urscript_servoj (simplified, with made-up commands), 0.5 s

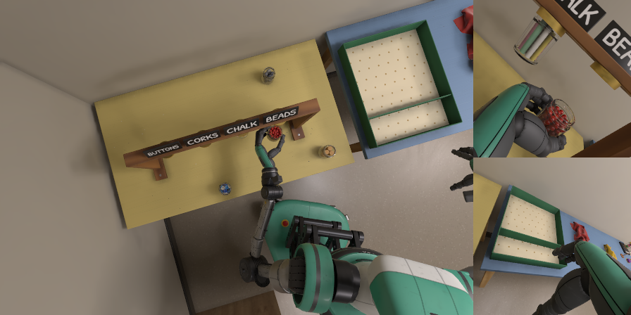R joints 86 63 -42 126 -106 103 -128, 446 -220 352, 0 0 -100, 100 0 0, 96, tips 15 -12 123, 21 106 124, 4 106 125, -13 107 122, -28 104 102. L joints -15 25 18 135 -1 -36 114, 507 350 211, 90 -41 -17, -41 -91 0, 48, tips 15 -17 124, 21 -79 125, 4 -80 125, -13 -80 121, -28 -76 109. Torso joints 218. Base. Camera 327 463 1247, 7 2 -100, 14 -99 -1
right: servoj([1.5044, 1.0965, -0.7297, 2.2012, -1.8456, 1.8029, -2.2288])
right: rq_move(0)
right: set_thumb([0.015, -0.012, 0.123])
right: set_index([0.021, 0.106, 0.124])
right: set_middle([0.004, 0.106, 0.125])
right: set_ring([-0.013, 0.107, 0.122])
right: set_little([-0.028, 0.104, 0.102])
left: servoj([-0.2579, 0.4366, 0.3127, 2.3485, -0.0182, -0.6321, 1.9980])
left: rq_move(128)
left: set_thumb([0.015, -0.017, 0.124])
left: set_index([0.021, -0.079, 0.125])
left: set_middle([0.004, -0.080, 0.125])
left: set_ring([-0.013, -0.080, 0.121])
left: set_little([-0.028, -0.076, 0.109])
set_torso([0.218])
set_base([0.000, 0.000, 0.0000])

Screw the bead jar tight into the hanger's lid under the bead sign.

right: servoj([1.5044, 1.0971, -0.7293, 2.2014, -1.8447, 1.8030, -2.2288])
left: servoj([-0.1073, 0.5578, 0.3031, 2.2800, 0.0965, -0.7150, 1.9798])
left: rq_move(168)
left: set_thumb([0.017, -0.041, 0.119])
left: set_index([0.021, -0.065, 0.123])
left: set_middle([0.004, -0.073, 0.124])
left: set_ring([-0.013, -0.077, 0.121])
set_base([0.000, 0.000, -0.0001])
